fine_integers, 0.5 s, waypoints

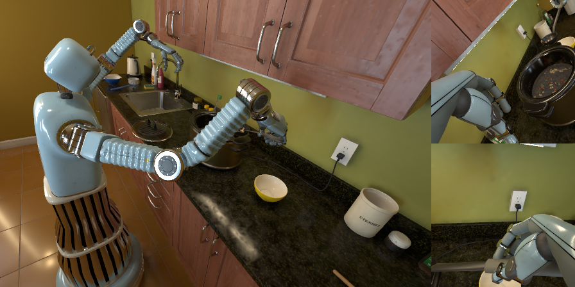R 585 -495 335, 8 50 -86, 90 -41 -15, 12, tips 16 74 126, 25 105 127, 6 99 126, -11 97 121, -28 100 106. L 555 189 409, 0 0 -100, -71 71 0, 46, tips 16 -58 127, 25 -120 127, 6 -121 127, -11 -121 123, -27 -124 106. Camera 25 -849 652, 58 63 -52, 78 -61 13
58486,-49454,33490,-22939,-14180,-4794,1179,1603,7384,12591,2537,10528,12708,597,9899,12608,-1146,9670,12136,-2827,9971,10638,55498,18908,40875,12011,-29010,-10,4556,1641,-5824,12743,2453,-11996,12726,599,-12064,12708,-1133,-12110,12264,-2740,-12378,10636

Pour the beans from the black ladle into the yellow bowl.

56799,-57096,33417,-24785,-11656,-5219,0,1929,8663,12155,2345,9217,12337,597,9808,12544,-1146,9570,12136,-2827,9971,10538,55493,18924,40879,12024,-29009,-20,4551,1645,-5795,12724,2451,-12015,12727,596,-12082,12711,-1130,-12129,12266,-2733,-12397,10631
